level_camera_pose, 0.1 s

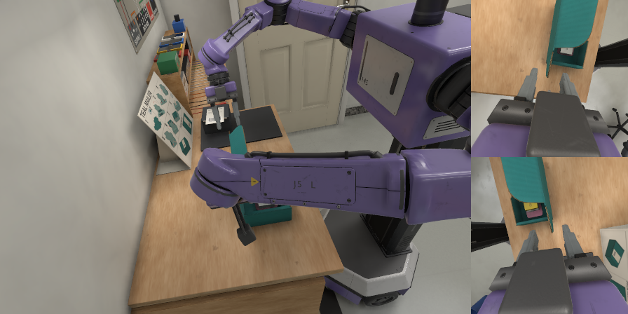R -92 447 652, 7 88 -47, -100 4 -8, 51. L -64 448 347, -1 88 47, 100 -4 9, 47. Base. Camera 642, -10 67 73, 99 15 0
R477612413507588453400504492051 L484612337499588547600496509047 B500500500

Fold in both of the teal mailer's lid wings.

R478618409506588454400502491044 L484619340498588547600498509042
